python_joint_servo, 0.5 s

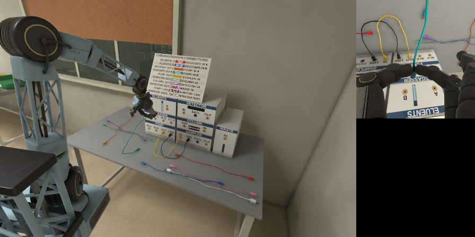R joints -24 3 -44 119 16 37 -101, 627 -152 277, 41 0 -91, 31 94 13, 3, tips 0 -18 159, 30 95 176, 0 9 163, -30 95 176. Torso joints 395. Base. Camera -340 -492 774, 88 13 -45, 16 -99 4
arm.servo_j([-0.425, 0.056, -0.770, 2.077, 0.284, 0.644, -1.757])
arm.gripper.move(0.003)
arm.move_thumb(0.000, -0.018, 0.159)
arm.move_index(0.030, 0.095, 0.176)
arm.move_middle(0.000, 0.009, 0.163)
arm.move_ring(-0.030, 0.095, 0.176)
torso.move(0.395)
base.move(0.000, 0.000, 0.000)

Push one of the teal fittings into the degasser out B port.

arm.servo_j([-0.116, 0.303, -0.660, 2.005, 0.755, 0.684, -2.442])
arm.gripper.move(0.000)
arm.move_thumb(0.000, 0.000, 0.147)
arm.move_middle(0.000, -0.020, 0.140)
